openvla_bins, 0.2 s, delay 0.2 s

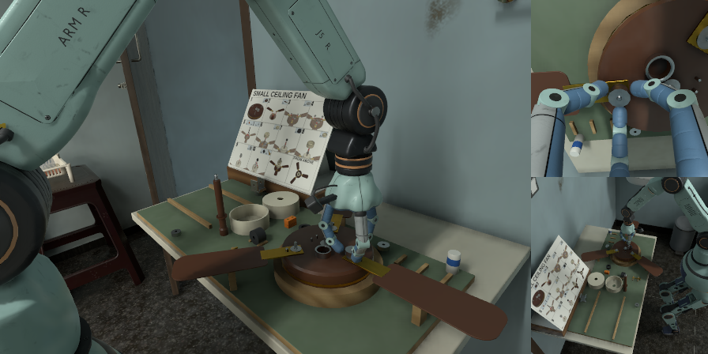R 158 128 600, 8 94 34, -7 -34 94, 29, tips 0 -23 147, 20 11 147, -19 12 146. Base. Camera 1198, -8 -93 -35

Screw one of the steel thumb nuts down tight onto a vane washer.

128 128 128 122 49 100 52 128 128 128 128 128 128 128 128 128 128 128 128
